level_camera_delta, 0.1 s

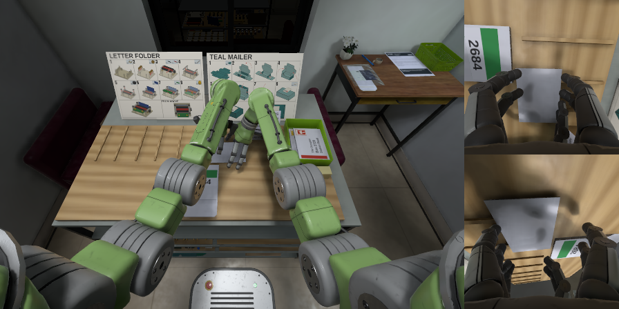R 2 663 476, -37 92 -13, 6 -11 -99, 126, tips 18 -74 147, 18 74 146, -18 74 147, -18 -74 147. L -73 643 503, -20 98 -2, -2 2 100, 65, tips 9 42 154, 18 -40 144, -18 -40 144, -18 40 144. Base. Head 0 55. Camera 724, 0 82 57, 100 0 0

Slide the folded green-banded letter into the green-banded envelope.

R500500500t500501500i500500500m500500499r500500500 L500500500500500500561t509532493i500467503m500467503r500533503 B500500500
